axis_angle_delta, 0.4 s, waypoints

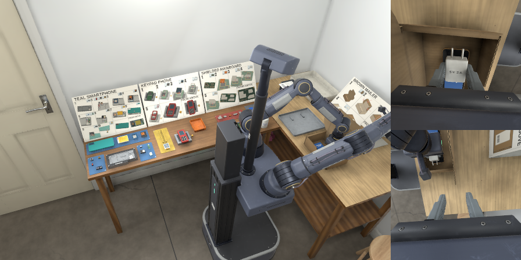R 613 -160 292, 0 22 -98, 100 0 0, 40. L 525 -19 70, 0 0 -100, -100 -1 0, 39. Base. Camera -626 -873 1423, 23 68 -70, 94 -33 -1

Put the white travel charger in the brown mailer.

right position: 0.0 0.0 0.0
left position: 0.0 0.1 -3.8; rotation: 0.72 -0.22 0.66 0.6; gripper: 2.9
base: 0.0 0.0 0.0
